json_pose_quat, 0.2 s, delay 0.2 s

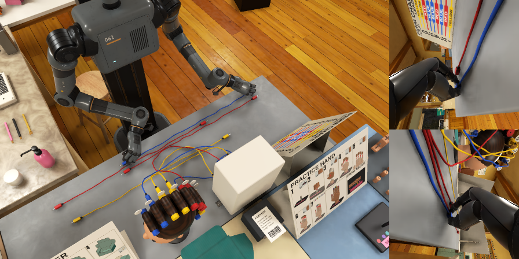R 364 -225 19, 0 -76 -65, 96 -17 21, 1, tips 16 34 124, 25 59 126, 6 44 75, -13 40 67. L 363 513 18, -2 76 -65, -96 -20 -21, 1, tips 16 -32 124, 24 -57 126, 6 -44 75, -13 -40 67. Camera 1031 -274 1196, -45 29 -84, 56 83 -1
{"right": {"position": [0.364, -0.225, 0.019], "rotation": [0.336, 0.723, 0.549, -0.253], "gripper": 0.001, "thumb": [0.016, 0.034, 0.124], "index": [0.025, 0.059, 0.126], "middle": [0.006, 0.044, 0.075], "ring": [-0.013, 0.040, 0.067]}, "left": {"position": [0.363, 0.513, 0.018], "rotation": [0.331, -0.732, 0.538, 0.255], "gripper": 0.001, "thumb": [0.016, -0.032, 0.124], "index": [0.024, -0.057, 0.126], "middle": [0.006, -0.044, 0.075], "ring": [-0.013, -0.040, 0.067]}}

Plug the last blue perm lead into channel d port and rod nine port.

{"right": {"position": [0.371, -0.222, 0.065], "rotation": [0.344, 0.701, 0.592, -0.201], "gripper": 0.000, "thumb": [0.019, 0.058, 0.114], "index": [0.022, 0.034, 0.115], "middle": [0.006, 0.044, 0.072], "ring": [-0.013, 0.040, 0.064]}, "left": {"position": [0.374, 0.492, 0.061], "rotation": [0.348, -0.695, 0.586, 0.232], "gripper": 0.000, "thumb": [0.018, -0.044, 0.120], "index": [0.023, -0.046, 0.121], "middle": [0.006, -0.044, 0.070], "ring": [-0.013, -0.041, 0.062]}}
